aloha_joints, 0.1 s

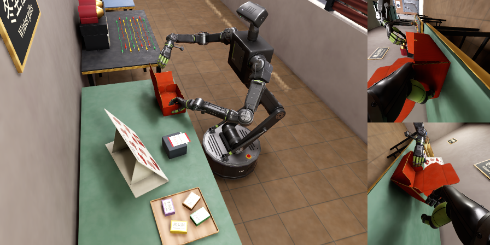R joints 41 56 -31 92 101 -57 -74, 554 -266 151, 51 16 -84, 15 95 27, 30, tips 15 24 124, 21 69 125, 4 69 125, -12 69 122, -27 72 109. L joints 37 41 -52 97 69 -29 -75, 559 106 37, 75 -11 -65, 5 99 -12, 14, tips 14 -31 124, 21 -60 125, 4 -60 124, -12 -59 122, -27 -60 109. Torso joints 380. Base. Camera 867 1430 1198, -21 -70 -68, -97 25 3
[0.642, 0.719, -0.903, 1.690, 1.200, -0.514, -1.301, 0.15, 0.014, -0.031, 0.124, 0.021, -0.060, 0.125, 0.004, -0.060, 0.124, -0.012, -0.059, 0.122, -0.027, -0.060, 0.109, 0.713, 0.969, -0.537, 1.601, 1.757, -0.992, -1.299, 0.31, 0.015, 0.024, 0.124, 0.021, 0.069, 0.125, 0.004, 0.069, 0.125, -0.012, 0.069, 0.122, -0.027, 0.072, 0.109, 0.380, 0.000, 0.000, 0.000]

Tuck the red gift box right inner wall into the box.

[0.620, 0.715, -0.911, 1.676, 1.181, -0.476, -1.333, 0.13, 0.013, -0.032, 0.124, 0.021, -0.060, 0.125, 0.004, -0.059, 0.124, -0.012, -0.059, 0.122, -0.027, -0.060, 0.109, 0.602, 0.885, -0.469, 1.433, 1.939, -1.028, -1.542, 0.31, 0.015, 0.024, 0.124, 0.021, 0.069, 0.125, 0.004, 0.069, 0.125, -0.012, 0.070, 0.122, -0.027, 0.071, 0.109, 0.380, 0.000, 0.000, 0.000]
